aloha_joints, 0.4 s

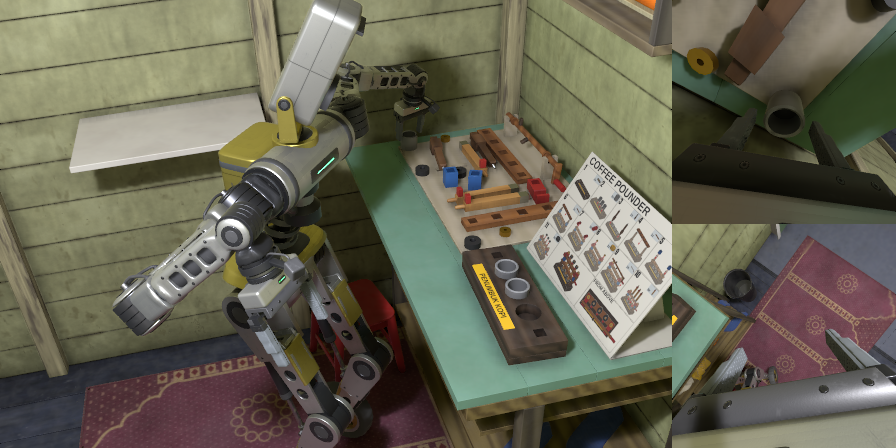R joints 145 98 -102 111 -87 108 -165, 336 -471 362, 42 0 -91, 0 -100 0, 110. L joints 98 125 -112 61 -97 74 -89, -33 751 64, -15 8 -99, -46 -89 0, 74. Torso joints 402. Base. Camera 854 -1163 1162, -44 70 -57, 87 49 -7
[1.709, 2.186, -1.956, 1.059, -1.686, 1.296, -1.552, 0.67, 2.530, 1.705, -1.782, 1.946, -1.523, 1.885, -2.887, 1.00, 0.402, 0.000, 0.000, 0.000]

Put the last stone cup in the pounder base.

[1.727, 2.180, -1.989, 1.044, -1.682, 1.276, -1.554, 0.67, 2.530, 1.705, -1.782, 1.946, -1.524, 1.885, -2.887, 1.00, 0.402, 0.000, 0.000, 0.000]
